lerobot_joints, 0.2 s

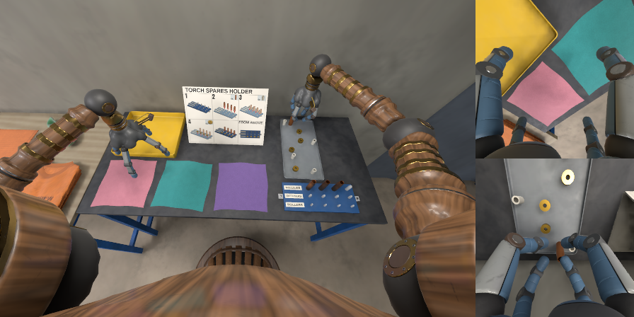R joints 38 68 -82 67 67 -89 -17, 817 -307 123, -1 0 -100, 71 71 -1, 40, tips 0 -30 179, 30 0 179, 0 29 179, -30 0 178. L joints 84 67 -95 119 67 -97 125, 528 442 168, 0 0 -100, 0 -100 0, 195, tips 0 110 179, 110 0 179, 0 -110 179, -110 0 179. Torso joints 469. Base. Camera 105 4 847, 51 2 -86, 3 -100 0
{"right_j1.pos": 38.4, "right_j2.pos": 68.3, "right_j3.pos": -82.3, "right_j4.pos": 67.5, "right_j5.pos": 67.5, "right_j6.pos": -88.8, "right_j7.pos": -17.1, "right_grip.pos": 20, "right_thumb_x.pos": 0.0, "right_thumb_y.pos": -29.8, "right_thumb_z.pos": 178.8, "right_index_x.pos": 29.7, "right_index_y.pos": 0.4, "right_index_z.pos": 178.7, "right_middle_x.pos": 0.2, "right_middle_y.pos": 29.3, "right_middle_z.pos": 178.9, "right_ring_x.pos": -29.9, "right_ring_y.pos": -0.4, "right_ring_z.pos": 178.5, "left_j1.pos": 84.1, "left_j2.pos": 66.8, "left_j3.pos": -94.8, "left_j4.pos": 119.3, "left_j5.pos": 67.3, "left_j6.pos": -97.1, "left_j7.pos": 124.8, "left_grip.pos": 100, "left_thumb_x.pos": 0.0, "left_thumb_y.pos": 109.8, "left_thumb_z.pos": 178.8, "left_index_x.pos": 109.8, "left_index_y.pos": 0.0, "left_index_z.pos": 178.8, "left_middle_x.pos": 0.0, "left_middle_y.pos": -109.8, "left_middle_z.pos": 178.8, "left_ring_x.pos": -109.8, "left_ring_y.pos": 0.0, "left_ring_z.pos": 178.8, "t1.pos": 468.7, "forward.pos": 0.0, "left.pos": 0.0, "turn_left.pos": 0.0}

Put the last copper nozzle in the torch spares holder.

{"right_j1.pos": 33.7, "right_j2.pos": 69.2, "right_j3.pos": -81.3, "right_j4.pos": 60.1, "right_j5.pos": 67.6, "right_j6.pos": -86.7, "right_j7.pos": -19.6, "right_grip.pos": 20, "right_thumb_x.pos": 0.0, "right_thumb_y.pos": -29.7, "right_thumb_z.pos": 178.8, "right_index_x.pos": 29.9, "right_index_y.pos": 0.4, "right_index_z.pos": 178.6, "right_middle_x.pos": 0.2, "right_middle_y.pos": 29.5, "right_middle_z.pos": 179.0, "right_ring_x.pos": -30.0, "right_ring_y.pos": -0.4, "right_ring_z.pos": 178.4, "left_j1.pos": 84.1, "left_j2.pos": 66.8, "left_j3.pos": -94.8, "left_j4.pos": 119.3, "left_j5.pos": 67.3, "left_j6.pos": -97.1, "left_j7.pos": 124.8, "left_grip.pos": 100, "left_thumb_x.pos": 0.0, "left_thumb_y.pos": 109.8, "left_thumb_z.pos": 178.8, "left_index_x.pos": 109.8, "left_index_y.pos": 0.0, "left_index_z.pos": 178.8, "left_middle_x.pos": 0.0, "left_middle_y.pos": -109.8, "left_middle_z.pos": 178.8, "left_ring_x.pos": -109.8, "left_ring_y.pos": 0.0, "left_ring_z.pos": 178.8, "t1.pos": 468.7, "forward.pos": -0.1, "left.pos": -0.1, "turn_left.pos": 0.0}
